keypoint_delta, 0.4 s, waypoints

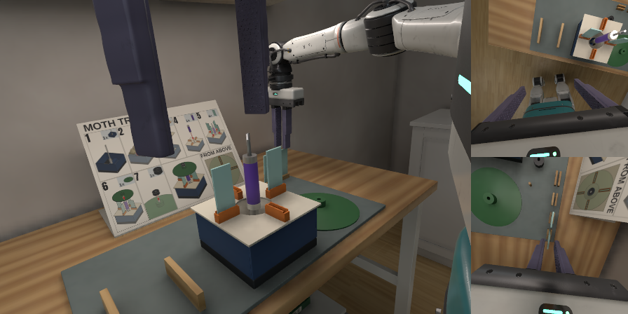R 120 236 833, -2 100 3, -62 -4 78, 24. L -19 35 227, 0 100 0, 52 0 85, 128. Camera 364, -3 30 95, 100 10 0

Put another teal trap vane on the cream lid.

R502539500498500500498499500 L500500500
